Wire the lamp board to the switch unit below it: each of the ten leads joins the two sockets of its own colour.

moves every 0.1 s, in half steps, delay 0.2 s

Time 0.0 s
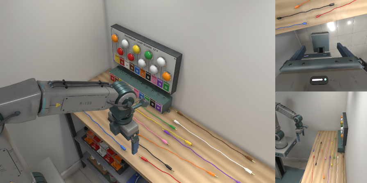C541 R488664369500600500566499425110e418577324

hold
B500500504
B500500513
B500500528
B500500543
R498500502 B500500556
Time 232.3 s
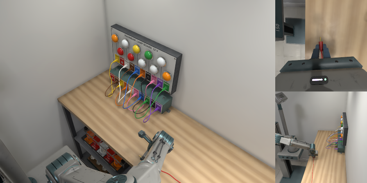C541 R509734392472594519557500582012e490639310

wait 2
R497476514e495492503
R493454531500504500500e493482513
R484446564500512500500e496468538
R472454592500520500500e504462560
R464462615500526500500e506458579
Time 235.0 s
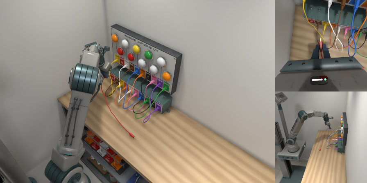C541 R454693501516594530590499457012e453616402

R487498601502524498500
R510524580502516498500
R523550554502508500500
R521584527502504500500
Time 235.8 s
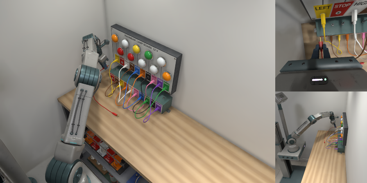C541 R448704533524594525574499433012e446640432

R513572488e513512505
R508548493
R507530497
R502514498
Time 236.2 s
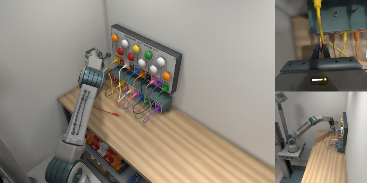C541 R450723531524594525574499433012e450643433

hold
R500498500
hold
R500500500
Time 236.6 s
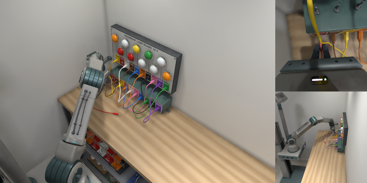C541 R451727531524594525574499433012e450644434

R502500500
R505498505
R507498508
R508498510
R509500508
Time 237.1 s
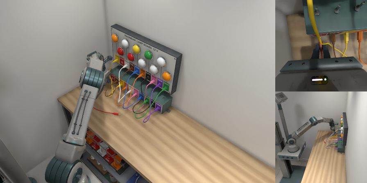C541 R451727531524594525574499433012e450644434

R509500508
R508500510
R508498510
R510498510
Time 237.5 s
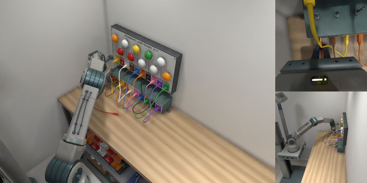C541 R453727533524594525574499433012e451646435

R512498511502500498500
R512498511503500496500
R514498511505500495500
R518498514
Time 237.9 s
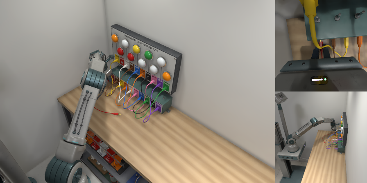C541 R454727534524594525574499433012e451647436

R519498514507500495500
R525496516507502495500
R524496513507502495500
R524496513
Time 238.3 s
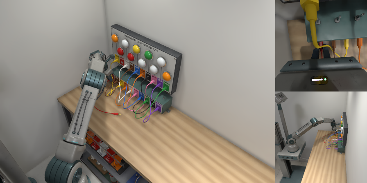C541 R455727535525593526574499433012e451648436

R520496510
R516496510
R513496507503500496500
R511496504
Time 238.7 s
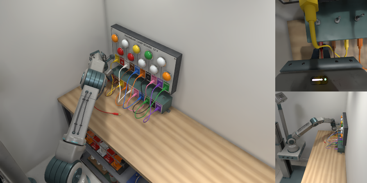C541 R455727535525593526574499433012e451648436

R508498502500500498500
R504498501
R500498498500500500500
R498498498
